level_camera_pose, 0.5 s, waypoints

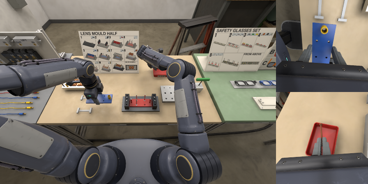R 170 596 639, 61 76 21, 31 0 -95, 3. L -218 527 327, 0 100 0, 0 0 100, 55. Base. Head 0 55. Camera 656, 0 82 57, 100 0 0
R543649410561576521531500405003 L445632332500600500500500600055 B500500500 E500500

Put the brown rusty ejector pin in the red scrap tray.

R543654409561576521531501405000 L445632332500600500500500600040
